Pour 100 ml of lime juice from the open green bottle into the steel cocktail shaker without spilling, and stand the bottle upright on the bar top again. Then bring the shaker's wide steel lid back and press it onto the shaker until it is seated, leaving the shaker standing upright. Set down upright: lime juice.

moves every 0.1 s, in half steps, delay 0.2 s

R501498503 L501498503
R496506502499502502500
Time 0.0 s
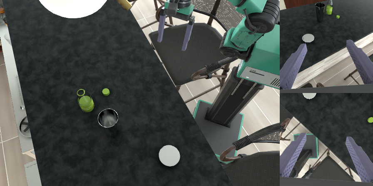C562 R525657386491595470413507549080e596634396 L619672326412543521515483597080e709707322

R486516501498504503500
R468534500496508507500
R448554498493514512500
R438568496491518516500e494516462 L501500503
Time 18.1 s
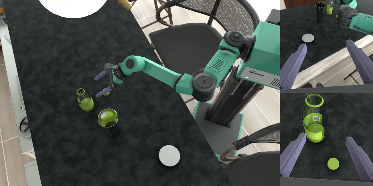C562 R445733390423563491486497599080e559697366 L619672326412543521515483597080e709707322

R521418452498504511500e517556503
R534424429499502509500e520558505
R548438405499500506500e524560507
R566456386497498505500e526564511
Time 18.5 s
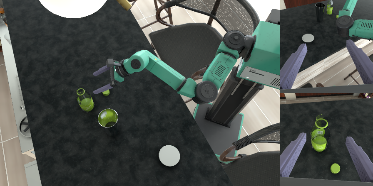C562 R447717384418557494490496599080e562708366 L619672326412543521515483597080e709707322

R584478371496496502500e530566515
R599504365498494499500e532564521
R612530366499494495500e533560524
R626552374498494492500e536556526
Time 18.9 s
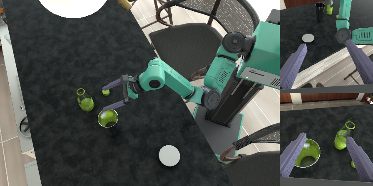C562 R463708356416554493489497599080e568722368 L619672326412543521515483597080e709707322

R637568387497494489500e537552528
R643580405498494487500e537548528
R644586424499494486500e536544530
R637586443501496487500e534536529
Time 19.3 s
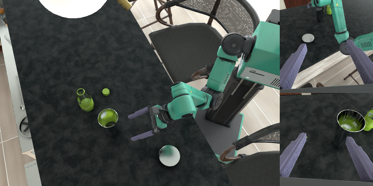C562 R491720330420559489485499599080e576734374 L619672326412543521515483597080e709707322

R629582461501498487500e532530528
R615574477501498487500e527524525
R598562487500498488500e523518520
R579548495502500489500e519514515
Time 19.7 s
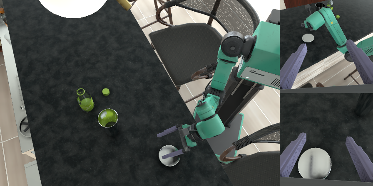C562 R517737319425565488483499599080e584743381 L620672326412543521515483597080e709707322

R556534500e513508510
R531520502500500496500e507504504
R512508503
hold
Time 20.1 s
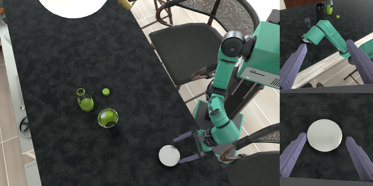C562 R536748317429570488483500599080e589747385 L620672326412543521515483597080e709707322

hold
hold
hold
hold
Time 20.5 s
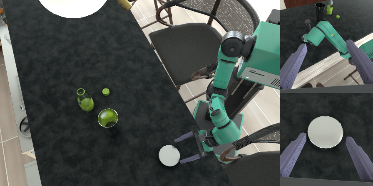C562 R537749317430570488483500599080e589747386 L619672326412543521515483597080e709707322

R496498502
hold
hold
hold
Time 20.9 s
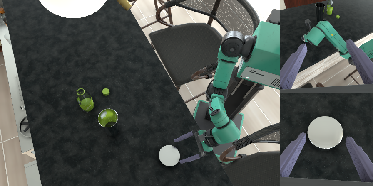C562 R537749317430570488483500599080e589747386 L620672326412543521515483597080e709707322

R486500501500500500460e507496492
R467502497e510492487
R439506490
R416510486
